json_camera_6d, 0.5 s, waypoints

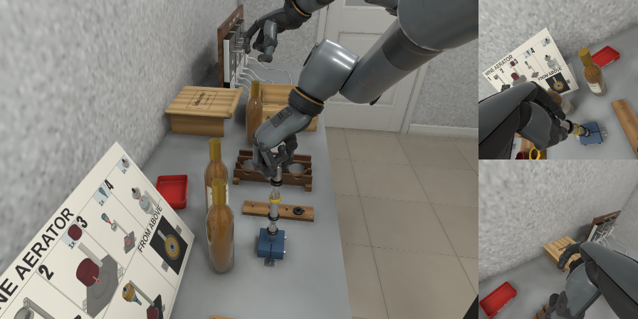R 37 -245 810, -39 84 37, -36 -51 78, 28, tips 17 16 108, 27 77 109, 6 44 75, -13 40 67. L 77 15 677, 16 81 57, 97 -25 8, 11, tips 16 -32 123, 25 -60 125, 6 -60 124, -13 -42 57. Camera 616, 1 -84 -54
{"right": {"position": [0.037, -0.245, 0.810], "rotation": [-0.844, -0.173, -0.507, -0.365, -0.507, 0.781], "gripper": 0.028, "thumb": [0.017, 0.016, 0.108], "index": [0.027, 0.077, 0.109], "middle": [0.006, 0.044, 0.075], "ring": [-0.013, 0.040, 0.067]}, "left": {"position": [0.077, 0.015, 0.677], "rotation": [-0.203, -0.534, 0.821, 0.966, -0.248, 0.077], "gripper": 0.011, "thumb": [0.016, -0.032, 0.123], "index": [0.025, -0.060, 0.125], "middle": [0.006, -0.060, 0.124], "ring": [-0.013, -0.042, 0.057]}}

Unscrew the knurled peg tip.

{"right": {"position": [0.036, -0.245, 0.811], "rotation": [-0.845, -0.173, -0.507, -0.365, -0.507, 0.781], "gripper": 0.028, "thumb": [0.017, 0.016, 0.108], "index": [0.026, 0.076, 0.109], "middle": [0.006, 0.044, 0.075], "ring": [-0.013, 0.040, 0.067]}, "left": {"position": [0.075, 0.013, 0.677], "rotation": [-0.938, -0.198, 0.284, 0.343, -0.648, 0.680], "gripper": 0.000, "thumb": [0.019, -0.051, 0.117], "index": [0.024, -0.050, 0.122], "middle": [0.006, -0.053, 0.121], "ring": [-0.013, -0.041, 0.058]}}
